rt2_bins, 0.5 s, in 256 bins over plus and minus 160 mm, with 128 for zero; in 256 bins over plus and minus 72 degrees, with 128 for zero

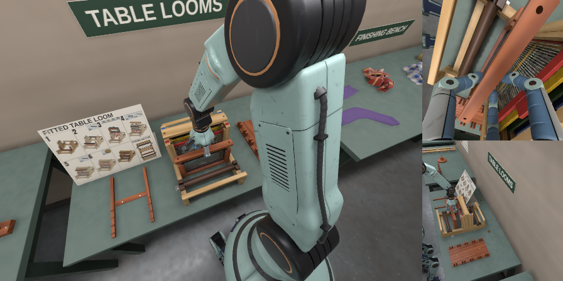R 377 4 188, -1 -2 -100, 98 -17 -1, 34, tips 0 -27 147, 20 13 145, -20 13 146. Base. Head -31 54. Camera 35 172 779, 50 -30 -81, -52 -86 0

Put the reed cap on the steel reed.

0 128 128 119 128 129 128 220 128 128 128 128 128 128 128 128 128 128 128 128 128 128
